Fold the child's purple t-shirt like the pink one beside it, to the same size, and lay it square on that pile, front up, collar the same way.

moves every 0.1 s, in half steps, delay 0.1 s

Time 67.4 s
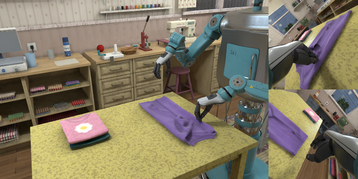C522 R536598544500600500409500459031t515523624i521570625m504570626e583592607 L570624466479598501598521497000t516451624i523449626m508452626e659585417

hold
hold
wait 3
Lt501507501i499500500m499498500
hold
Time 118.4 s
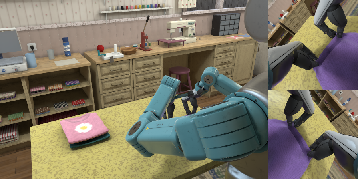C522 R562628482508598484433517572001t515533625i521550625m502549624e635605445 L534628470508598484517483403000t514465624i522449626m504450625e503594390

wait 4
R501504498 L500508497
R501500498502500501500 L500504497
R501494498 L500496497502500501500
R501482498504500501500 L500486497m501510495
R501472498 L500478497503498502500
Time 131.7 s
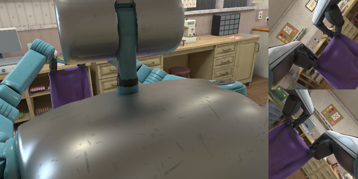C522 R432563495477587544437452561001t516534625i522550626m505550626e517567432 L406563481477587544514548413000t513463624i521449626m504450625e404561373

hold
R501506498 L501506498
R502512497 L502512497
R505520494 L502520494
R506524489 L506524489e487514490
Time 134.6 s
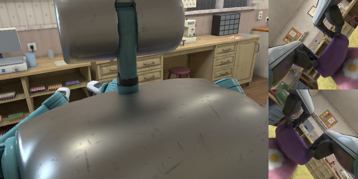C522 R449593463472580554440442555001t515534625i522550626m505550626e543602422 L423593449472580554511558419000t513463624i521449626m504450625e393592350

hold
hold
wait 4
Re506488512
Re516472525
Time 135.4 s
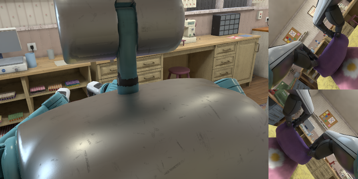C522 R449593463472580553440442555001t515534625i522550626m505550626e543603422 L423593449472580553511558419000t513463624i521449626m504450625e393592350

Re520460533
Re520454533
Re515460526
hold
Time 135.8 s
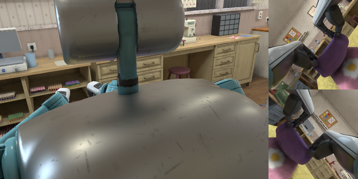C522 R449593463472580554440442555001t515534625i522550626m505550626e547595428 L423593449472580553511558419000t513463624i521449626m504450625e392592350

hold
L500500500
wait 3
R502504497 L502504497
R504508491502500501500 L504508491502500501500
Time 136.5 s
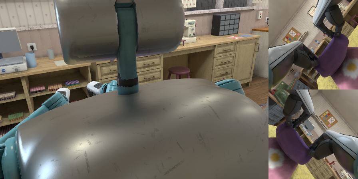C522 R449593463472580553440442555001t515534625i522550626m505550626e548593429 L423593449472580553511558419000t513463624i521449626m504450625e393592350

R508514486 L506514485503500502500
R510520480504500501500 L509520482
R512524477504500501500 L511524478504500501500
R514526475503500502500 L514526475504500501500
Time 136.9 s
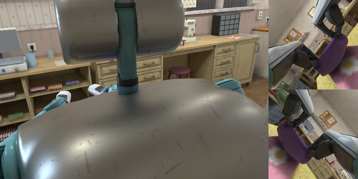C522 R451597459471578555441440554001t515534625i522550626m505550626e550596427 L424597445471579555510559420000t513463624i521449626m504450625e393596347

R512526477503500502500 L512528474503500502500
R511528476504500501500 L512528474503500502500e498516479
R511530476504500501500 L514530475503500502500e500516480
R514528475503500502500 L512530477503500502500e503518480
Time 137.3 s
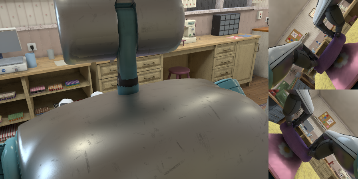C522 R454603454470577557441438552001t515534625i522550626m505550626e554601424 L427603440470576557510562422000t513462624i521449626m504450625e393600342

R512528477505500504500 L512530477505500504500
R511530476506500502500e518514486 L511528476506500502500
R512532477506500502500 L511530476506500502500
R511530478 L511530478505500504500
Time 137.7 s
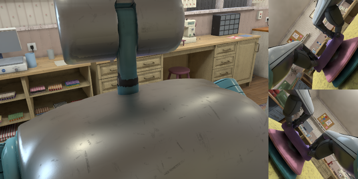C522 R457609449469574560443435550001t515534625i522550626m505550626e558604420 L430609435469574560509565425000t513462624i521449626m504450625e394605337

R510528480503500502500 L512528481503500502500
R509526482506500502500 L508526483503500502500
R507520488 L505520486504500501500
R505514494 L504514491
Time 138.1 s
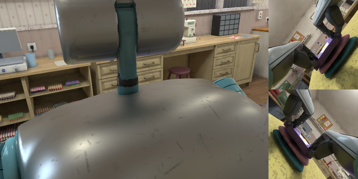C522 R459614445468571562444433548001t515534625i522550626m505550626e560607417 L432614431468572562507567426000t513462624i521449626m504450625e395607334

R504508495
R501504498500500500500 L501504498
hold
L500502500
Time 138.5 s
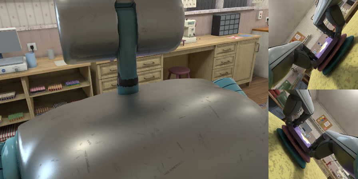C522 R459616444467571563444432547001t515534625i522550626m505550626e561608416 L432616430468571563507568427000t513462624i521449626m504450625e396608332

hold
Rt503530487i497480490m500490494 Lt505472488i498520491m501509495
R500500500t501517493i498493496m499500497 L499500502499500502500t504486494i499508496m501499498
R500498497t500500499i500510500m499512500 Lt502504499i500492499m501488500
Rt500492500i500516500m500516501 L498500499t502511500i500485500m501487500
R501498498t500489500i500516499m500515500 L500498497t502513501i500483500m500485500
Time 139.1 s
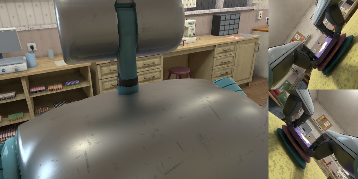C522 R459616444467571563444432548003t515536624i521554626m504554625e561608416 L432616430467571562507568427002t513462623i521445626m504445625e396608332

R502496497m500508500 L502494497t501510501i500490499m500491500
R504494495t500497500i500503500m500502500 L504494495t500504500i500498499m500496500
R502494494 L505494494t500501500
R503496492 L504496491t500499500m500501500
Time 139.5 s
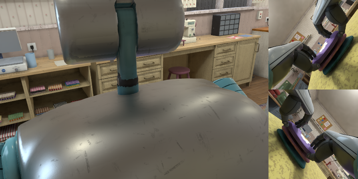C522 R460615443467571563444432548028t515526624i521569625m504568626e561608416 L433615429467571562507568427028t515475624i521431625m504432625e396608332

R506494489i500499500 L506494489
R508492486 L506492485i500501500e496496499
R510490483498500499500 L506490482498500499500
R510488483494500498500 L506488482495500496500
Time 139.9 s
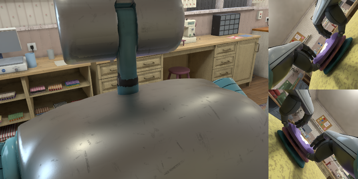C522 R461614441467571563444432548027t515526624i521568625m504567626e562609415 L434614427467571562507568427026t515474624i521432625m504433625e396608332

R512484484492500497500 L506484482492500497500
R511478486491500496500 L505480484491500496500
R508474489486500492500e487484520 L504474485485500494500
R506470495478500489500 L500470490478500489500
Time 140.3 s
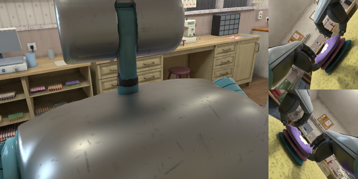C522 R464610437469575559442436551027t515526624i521568625m504567626e562608416 L435611423469575559509564424026t515474624i521433625m504433625e395608332

R506466502474500488500 L495466496474498488500
R503464510471500486500 L492464504471500486500
R499464514468500483500 L490464510469500484500
R496466519468500483500 L486466515468500483500
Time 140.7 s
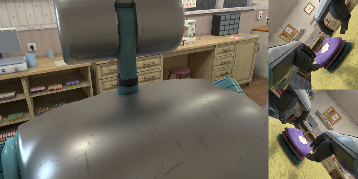C522 R465603437478588541436455562027t515526624i521568625m504567626e554601424 L435603422478588542515545412026t515474624i521433625m504433625e395602342

R495470524469500484500 L484470518468500486500e499460547
R494474525472500487500 L484474521472500487500e500462543
R490480523477500488500 L486480522477500488500
R492486521482500491500 L488486519480500490500
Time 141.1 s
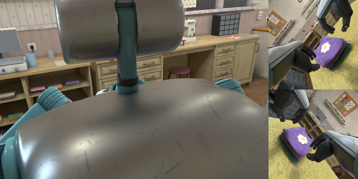C522 R464597441489597521432477570027t515526624i521568625m504567626e546594429 L432597425489597521519523404026t515474624i521433625m504433625e395594351

R494490515486500495500 L492490514486500492500
R497494508492500497500 L497494508494500495500
R498498503497500498500
hold
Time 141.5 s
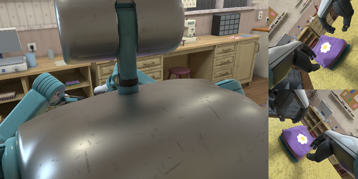C522 R463595444493599512431487571027t515526624i521568625m504567626e543592430 L430596427494599512519513403026t515474624i521433625m504433625e396592354

hold
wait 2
L499500502
R500502503 L499502502
hold
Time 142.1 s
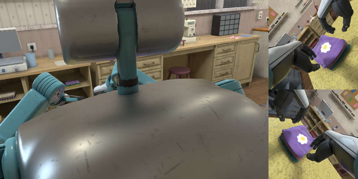C522 R463595444493599512431487571027t515526624i521568625m504567626e543592430 L430596427493599513520514403026t515474624i521433625m504433625e396592354

hold
hold
R503498500t500495500i500505500m500506500 L498498499t500506500i500494500m500494500
R506496499t500489500i500511500m500511500 L495496496t500512500i500488500m500488500
R510494500502502501500t500485500i500515500m500515500 L493494492500498500500t500516500i500484500m500484500
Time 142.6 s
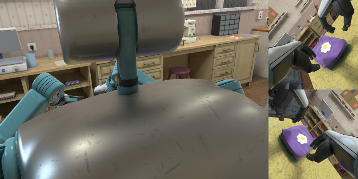C522 R464595444493599512431487571037t515521624i521573625m504573626e543592430 L430595427493599513520514403037t515479624i521427625m504427625e395592354

R513492500t500483500i500517500m500517500 L493492490502498501500t500517500i500483500m500483500
R517490500502502501500t500482500i500517500m500517500 L491490488502498501500t500518500i500483500m500483500
R519488502502504501500t500485501i500517500m500517500 L488488486502496501500t500517500i500484500m500483500
R520488503502504501500t501485499i500516498m500517499 L486486485503496500500t500517499i500487500m500483500
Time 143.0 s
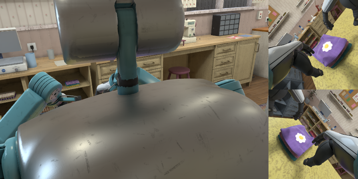C522 R466593444493599514433485572075t515502625i521592626m504592626e545591430 L428594425493599513521515403076t515498625i521407625m504407625e394592353

R522486501503504502500t500488498 L485486484503496500500m500489500
R523486500i500505499 L486486482502496501500i500495499
R522486501502504501500 L486486482503496502500
R523486502503504502500 L485486484
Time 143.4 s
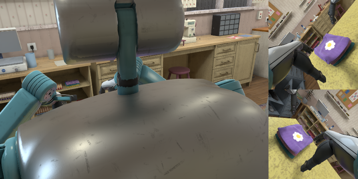C522 R472590445491598516435483574096t515488623i521606624m504606625e549591431 L425590420491598516524518405096t515512623i521395625m504394625e392591350

R522486501 L485486484503498500500
R523486502502504501500 L485484484503496500500
R523486502502504501500e519490504 L485486484502496501500
R523486500503504502500 L486486482503496502500e482486487
